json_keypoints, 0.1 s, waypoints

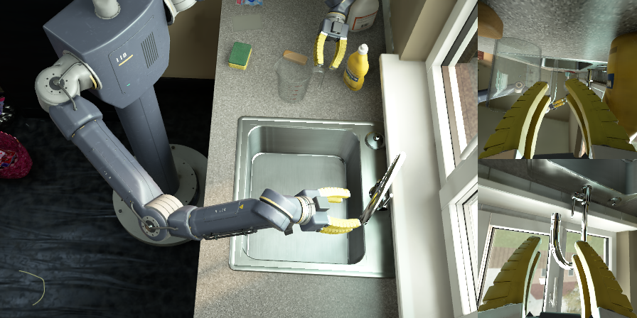R 835 -8 1210, 52 66 -54, -79 62 0, 59. L 475 465 1004, 41 -83 -37, 84 50 -21, 29. Camera 915 -531 2457, -28 34 -90, 78 63 -1
{"right": {"points": [773.4, -87.2, 1274.9, 866.6, -32.3, 1209.6, 804.2, 16.6, 1209.7]}, "left": {"points": [426.3, 565.4, 1048.8, 495.6, 477.6, 998.8, 454.5, 452.9, 1009.3]}}

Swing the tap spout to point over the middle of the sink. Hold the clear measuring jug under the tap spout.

{"right": {"points": [773.1, -87.8, 1275.8, 866.3, -32.7, 1210.7, 804.4, 15.8, 1210.6]}, "left": {"points": [426.9, 565.4, 1050.2, 495.3, 477.5, 999.5, 455.1, 453.2, 1010.1]}}
